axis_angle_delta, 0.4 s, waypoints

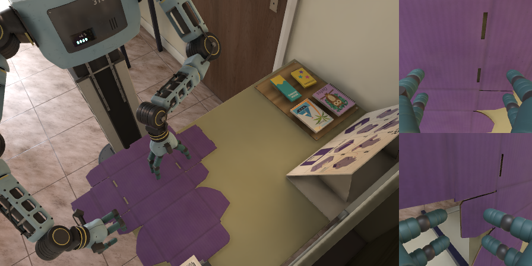R 506 -245 -7, -1 62 -78, -1 78 62, 38, tips 19 -27 112, 19 27 112, -19 27 112, -19 -27 112. L 429 2 33, 23 0 -97, 0 100 0, 106, tips 19 61 131, 19 -61 131, -19 -61 131, -19 61 131. Base. Camera 901 -170 938, -47 29 -83, 59 81 -5

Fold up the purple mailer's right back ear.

right position: 0.0 1.1 -0.6; rotation: -0.96 -0.28 -0.09 0.2; gripper: 3.8; thumb: 0.0 0.0 0.0; index: 0.0 0.0 0.0; middle: 0.0 0.0 0.0; ring: 0.0 0.0 0.0
left position: -0.4 -0.2 -1.8; rotation: 0.80 0.58 0.18 0.5; gripper: 10.6; index: 0.0 0.0 0.0; middle: 0.0 0.0 0.0; ring: 0.0 0.0 0.0
base: 0.0 0.0 0.0
